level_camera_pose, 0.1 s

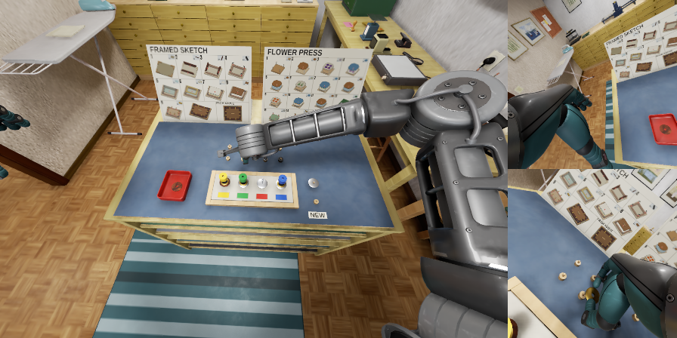R -36 514 383, 0 100 0, -16 0 99, 13, tips 17 27 107, 18 65 108, 6 44 66, -10 41 58. L -412 218 185, 0 100 0, 41 0 -91, 96, tips 15 12 123, 21 -106 124, 4 -106 125, -13 -107 122. Base. Head -24 58. Camera 1430, 0 85 53, 100 0 0
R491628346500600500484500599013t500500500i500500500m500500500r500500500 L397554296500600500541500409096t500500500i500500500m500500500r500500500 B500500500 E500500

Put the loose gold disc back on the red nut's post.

R496625338500600500484500599000t500502498i501495498m500500499r500501499
